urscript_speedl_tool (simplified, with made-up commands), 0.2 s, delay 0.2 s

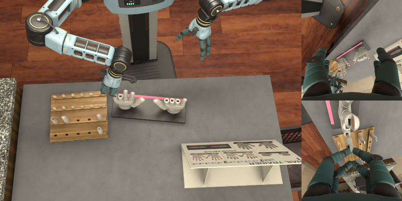R -184 1253 528, -35 92 -15, -6 -18 -98, 0, tips 18 -8 131, 19 9 131, -19 6 130, -19 -4 130. L 168 1170 687, -19 96 -18, 71 0 -71, 112, tips 18 66 131, 19 -66 131, -19 -66 131, -19 66 131. Base. Camera 1445, 0 93 36, 100 0 0

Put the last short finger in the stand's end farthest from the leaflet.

right: speedl(in_tool([-0.002, -0.005, -0.003, 0.18, 0.00, 0.28]), a=5)
right: rq_move(255)
right: set_thumb([0.000, 0.000, 0.000])
right: set_index([0.000, 0.000, 0.000])
right: set_middle([0.000, 0.000, 0.000])
right: set_ring([0.000, 0.000, 0.000])
left: speedl(in_tool([0.000, 0.000, 0.000, 0.00, 0.00, 0.00]), a=5)
left: rq_move(0)
left: set_thumb([0.000, 0.000, 0.000])
left: set_index([0.000, 0.000, 0.000])
left: set_middle([0.000, 0.000, 0.000])
left: set_ring([0.000, 0.000, 0.000])
set_base([0.000, 0.000, 0.00])
